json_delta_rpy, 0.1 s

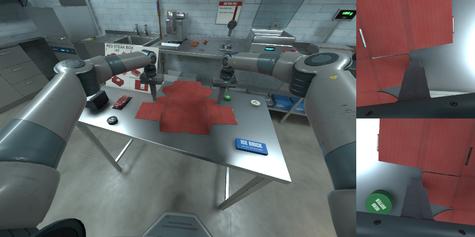R 787 -211 12, 0 0 -100, 1 100 0, 0. L 790 214 12, 0 0 -100, 1 100 0, 0. Base. Head 4 45. Camera 138 6 486, 70 5 -71, 8 -100 0

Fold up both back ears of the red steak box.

{"right": {"position": {"x": 0.1, "y": 0.7, "z": 2.9}}, "left": {"position": {"x": -0.1, "y": 0.1, "z": 3.0}}}
